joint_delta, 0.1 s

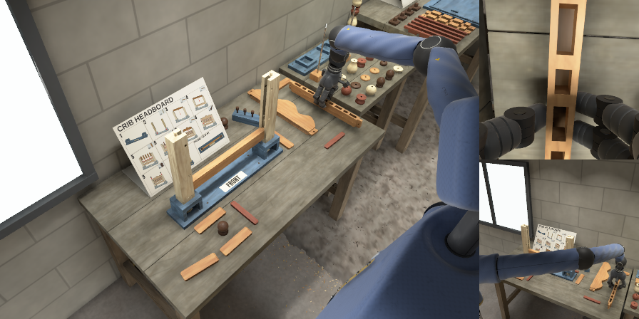R joints 94 46 -125 49 -61 22 0, 923 -704 754, 9 1 -100, -16 99 0, 18, tips 0 -20 175, 15 20 177, -15 20 177. Torso joints 637. Base. Camera 8 436 1889, 55 -40 -74, -58 -81 1

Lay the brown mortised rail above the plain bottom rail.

R530508500523476496487485t500524489i500480492m500481493 B500500500
